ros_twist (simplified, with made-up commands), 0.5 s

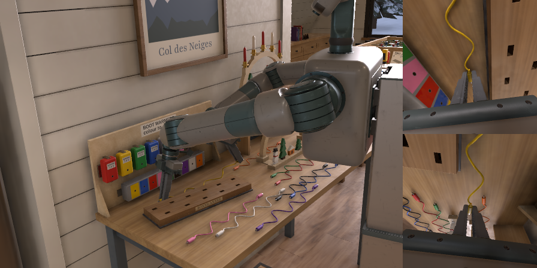R 532 -350 74, -21 -45 -87, 91 -42 0, 11. L 702 7 15, 11 23 -97, -91 42 0, 12. Base. Camera -190 1199 784, 48 -82 -32, -87 -49 -5

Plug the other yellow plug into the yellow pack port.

right_twist: {linear: {x: 0.024, y: 0.012, z: 0.065}, angular: {x: 0.00, y: 0.00, z: 0.26}}
right_gripper: {position: 0.000}
left_twist: {linear: {x: 0.003, y: 0.004, z: 0.085}, angular: {x: 0.00, y: 0.00, z: -0.09}}
left_gripper: {position: 0.000}
cmd_vel: {linear: {x: 0.000, y: 0.000}, angular: {z: 0.000}}
